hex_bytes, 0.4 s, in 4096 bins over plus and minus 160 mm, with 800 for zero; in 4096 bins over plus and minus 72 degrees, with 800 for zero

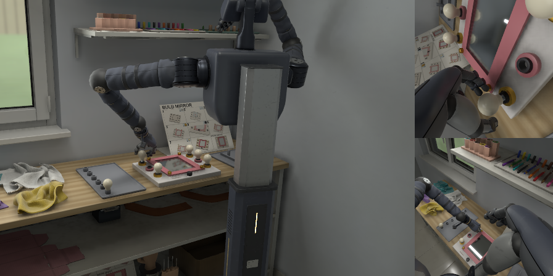R 102 44 1817, -26 87 -42, -85 0 52, 96, tips 15 -12 123, 21 106 124, 4 106 125, -13 107 122, -28 104 102. L -285 657 1912, -46 78 43, -84 -22 -49, 48, tips 15 -15 124, 24 -78 125, 6 -78 125, -10 -41 65, -22 -39 58. Base. Camera 1503, 1 28 96, 100 -5 0

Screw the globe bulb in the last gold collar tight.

8008008008008008000008008008008008008008008008008008008008008008007F77FC80374C8C66F781A80080080080080080080080080080080E80780280180D800800800
